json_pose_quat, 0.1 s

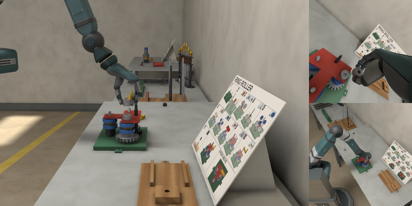R 284 -468 170, 0 0 -100, 41 -91 0, 24, tips 15 24 124, 24 63 125, 7 63 125. Base. Camera -662 -1118 437, 84 48 -23, 50 -87 1
{"arm": {"position": [0.284, -0.468, 0.170], "rotation": [0.001, 0.978, 0.209, -0.001], "gripper": 0.024, "thumb": [0.015, 0.024, 0.124], "index": [0.024, 0.063, 0.125], "middle": [0.007, 0.063, 0.125]}, "base": [0.000, 0.000, 0.000]}

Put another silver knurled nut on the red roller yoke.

{"arm": {"position": [0.332, -0.439, 0.185], "rotation": [-0.001, 0.966, 0.260, -0.001], "gripper": 0.009, "thumb": [0.016, 0.039, 0.121], "index": [0.023, 0.056, 0.123], "middle": [0.006, 0.057, 0.123]}}
